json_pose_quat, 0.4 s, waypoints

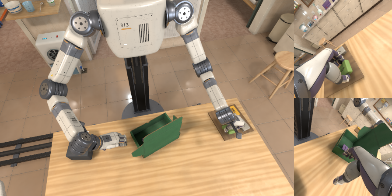R 483 -207 932, 0 0 -100, -32 95 0, 89, tips 15 -5 124, 21 99 125, 4 99 125, -12 99 122, -28 98 106. L 508 460 853, 0 1 -100, 9 -100 -1, 45, tips 15 -13 124, 21 -73 126, 4 -74 125, -12 -72 121, -28 -90 109. Base. Camera 804 -64 1762, -56 8 -82, 19 98 -4
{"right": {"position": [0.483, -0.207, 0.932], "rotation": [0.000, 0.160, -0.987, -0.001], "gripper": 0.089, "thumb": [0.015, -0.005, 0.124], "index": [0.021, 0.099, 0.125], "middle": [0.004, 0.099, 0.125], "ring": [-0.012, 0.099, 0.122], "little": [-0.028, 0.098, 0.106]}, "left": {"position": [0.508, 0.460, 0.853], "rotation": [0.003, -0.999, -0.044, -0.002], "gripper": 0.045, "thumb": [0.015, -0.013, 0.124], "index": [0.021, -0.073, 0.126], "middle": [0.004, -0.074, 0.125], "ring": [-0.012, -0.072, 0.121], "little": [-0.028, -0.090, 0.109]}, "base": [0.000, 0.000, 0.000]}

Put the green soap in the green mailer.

{"right": {"little": [-0.028, 0.099, 0.105]}, "left": {"position": [0.449, 0.395, 0.905], "rotation": [0.002, -0.986, 0.164, 0.000], "gripper": 0.027, "thumb": [0.016, -0.028, 0.122], "index": [0.021, -0.061, 0.124], "middle": [0.004, -0.069, 0.125], "ring": [-0.013, -0.071, 0.121]}}
